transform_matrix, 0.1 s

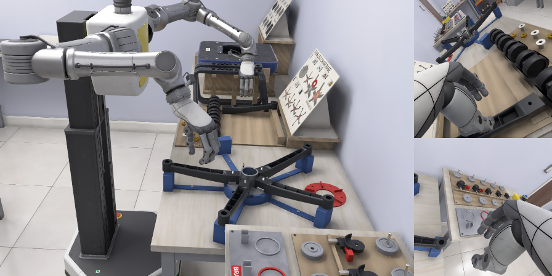R 361 -579 1093, 1 0 -100, 77 -64 1, 39, tips 14 23 134, 25 78 135, 7 79 136, -11 79 131. L 540 371 910, 1 -1 -100, -1 100 -1, 39, tips 14 -23 134, 25 -78 135, 6 -79 135, -12 -79 131. Base. Camera 380 -1512 1620, 0 89 -46, 100 2 4
right matrix: 0.644 0.765 0.005 0.361 0.765 -0.644 -0.002 -0.579 0.002 0.005 -1.000 1.093; gripper: 0.039; thumb: 0.014 0.023 0.134; index: 0.025 0.078 0.135; middle: 0.007 0.079 0.136; ring: -0.011 0.079 0.131
left matrix: -1.000 -0.005 0.009 0.540 -0.005 1.000 -0.008 0.371 -0.009 -0.008 -1.000 0.910; gripper: 0.039; thumb: 0.014 -0.023 0.134; index: 0.025 -0.078 0.135; middle: 0.006 -0.079 0.135; ring: -0.012 -0.079 0.131
base: 0.000 0.000 0.000

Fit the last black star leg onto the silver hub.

right matrix: 0.644 0.765 0.005 0.362 0.765 -0.644 -0.001 -0.579 0.002 0.005 -1.000 1.093; index: 0.025 0.079 0.135; middle: 0.007 0.078 0.136
left matrix: -1.000 0.004 0.003 0.539 0.004 1.000 -0.003 0.379 -0.003 -0.003 -1.000 0.886; gripper: 0.040; index: 0.025 -0.079 0.135
